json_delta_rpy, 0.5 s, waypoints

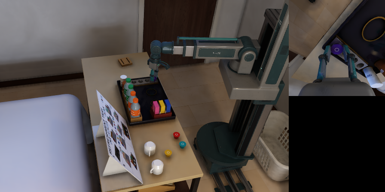R 593 -20 46, 0 0 -100, 52 86 0, 36. Base. Camera 703 1532 1225, -3 -75 -66, -100 0 4

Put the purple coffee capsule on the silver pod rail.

{"arm": {"position": {"x": -0.1, "y": 0.0, "z": -0.9}, "grip": 0.50}}
